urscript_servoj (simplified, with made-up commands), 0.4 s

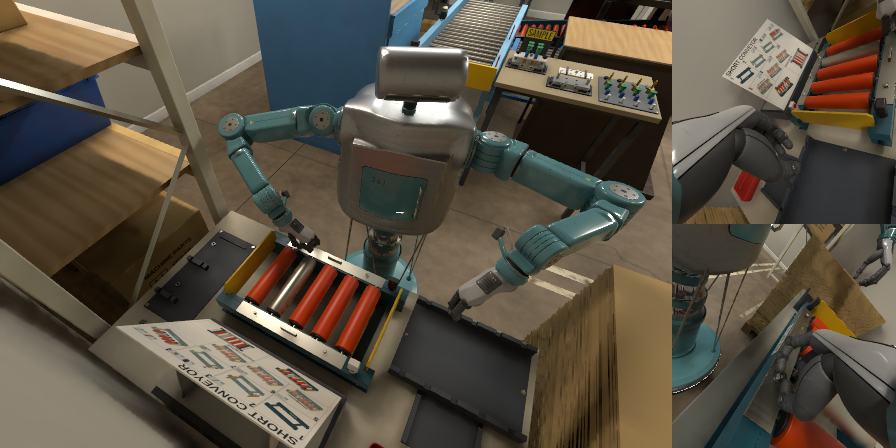R joints 43 78 -60 129 90 -47 -40, 323 -230 73, 1 1 -100, 18 98 1, 0, tips 9 36 106, 27 55 108, 7 44 72. L joints 102 68 -87 114 93 -58 2, 479 241 247, 0 -1 -100, -71 70 -1, 20, tips 15 -29 125, 21 -64 125, 4 -64 125. Torso joints 306. Base. Camera 897 58 941, -62 -20 -76, -31 95 1
right: servoj([0.7419, 1.3585, -1.0505, 2.2586, 1.5680, -0.8157, -0.7020])
right: rq_move(255)
right: set_thumb([0.009, 0.036, 0.106])
right: set_index([0.027, 0.055, 0.108])
right: set_middle([0.007, 0.044, 0.072])
left: servoj([1.7738, 1.1841, -1.5180, 1.9980, 1.6264, -1.0183, 0.0427])
left: rq_move(202)
left: set_thumb([0.015, -0.029, 0.125])
left: set_index([0.021, -0.064, 0.125])
left: set_middle([0.004, -0.064, 0.125])
set_torso([0.306])
set_base([0.000, 0.000, 0.0000])

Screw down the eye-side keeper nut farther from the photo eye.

right: servoj([0.7413, 1.3579, -1.0512, 2.2589, 1.5665, -0.8154, -0.7009])
right: rq_move(254)
right: set_thumb([0.016, 0.039, 0.104])
right: set_index([0.022, 0.051, 0.106])
left: set_thumb([0.015, -0.029, 0.124])
set_base([0.000, 0.000, -0.0004])
